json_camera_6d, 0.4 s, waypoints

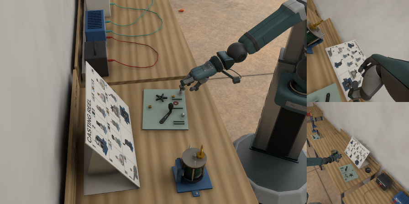R 122 -44 1227, -55 63 54, -72 -3 -70, 19, tips 17 23 106, 17 70 108, 7 44 74. Base. Camera 969, 0 -75 -66
{"arm": {"position": [0.122, -0.044, 1.227], "rotation": [0.426, 0.772, -0.472, -0.717, -0.029, -0.696], "gripper": 0.019, "thumb": [0.017, 0.023, 0.106], "index": [0.017, 0.070, 0.108], "middle": [0.007, 0.044, 0.074]}, "base": [0.000, 0.000, 0.000]}

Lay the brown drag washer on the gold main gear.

{"arm": {"position": [0.104, -0.061, 1.343], "rotation": [0.220, 0.689, -0.691, -0.959, 0.022, -0.283], "gripper": 0.020, "thumb": [0.017, 0.023, 0.106], "index": [0.017, 0.071, 0.108], "middle": [0.007, 0.044, 0.075]}, "base": [0.000, 0.000, 0.000]}
